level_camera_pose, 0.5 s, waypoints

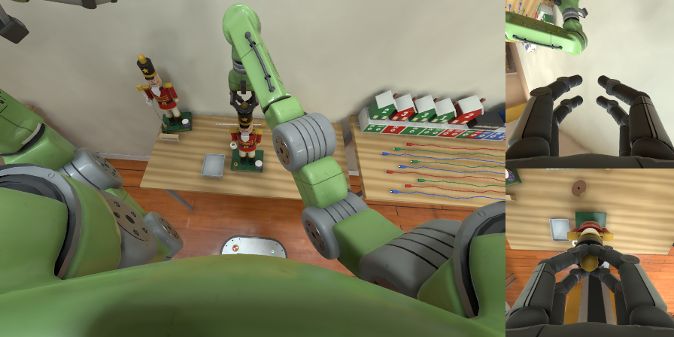R -27 507 480, -1 100 -1, 100 1 -2, 0, tips 19 -6 144, 18 4 143, -18 4 144, -18 -4 144. L -203 107 356, 67 30 68, -66 -19 73, 22, tips 18 19 146, 18 -19 147, -18 -18 146, -18 19 147. Base. Camera 928, 0 90 43, 100 0 0
R493627370499600499600501498000t500500500i500500500m500500500r500500500 L449527339567530568434481573022t500500500i500500500m500500500r500500500 B500500500

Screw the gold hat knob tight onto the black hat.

R493626370499600499588501547024t499487502i500516504m500516503r500484503 Lt500501500i500499500r500500499
